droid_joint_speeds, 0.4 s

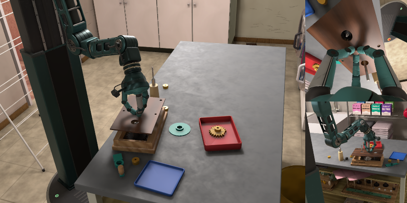R joints -3 5 101 -21 -72 -148, 465 -18 106, -1 0 -100, -88 48 1, 10, tips 0 -13 152, 11 6 152, -13 7 152. Torso joints 821. Base. Camera 1213 -666 747, -61 59 -52, 73 68 -7

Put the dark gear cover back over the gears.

[0.00, 0.00, -0.04, -0.01, 0.04, 0.02, 0.88, 0.000, 0.000, 0.000, 0.000, 0.000, 0.000, 0.000, -0.003, 0.000, 0.000, 0.000, 0.000, 0.000]
